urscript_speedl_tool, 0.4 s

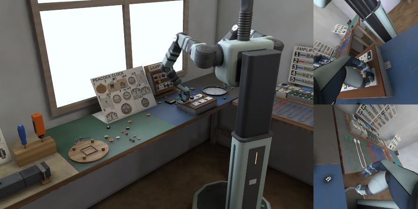R 502 688 1856, -1 100 0, 97 1 -23, 32, tips 13 17 105, 20 62 105, 6 61 105, -8 34 55. L 171 732 1747, 1 100 0, -94 1 35, 10, tips 13 -28 104, 20 -50 105, 5 -51 105, -8 -36 47. Base. Camera 800, -1 40 92, 100 2 0

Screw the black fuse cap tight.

speedl(in_tool([0.001, 0.001, 0.000, 0.00, 0.00, 0.00]), a=5) # right
rq_move(153) # right
set_thumb([0.000, 0.000, 0.000]) # right
set_index([0.000, 0.000, 0.000]) # right
set_middle([0.000, 0.000, 0.000]) # right
set_ring([0.000, 0.000, 0.000]) # right
speedl(in_tool([-0.003, 0.003, 0.001, 0.01, 0.01, 1.97]), a=5) # left
rq_move(255) # left
set_thumb([-0.004, 0.017, 0.007]) # left
set_index([0.002, -0.007, 0.004]) # left
set_middle([0.001, -0.009, 0.005]) # left
set_ring([0.000, 0.000, 0.000]) # left
set_base([0.000, 0.000, 0.000])
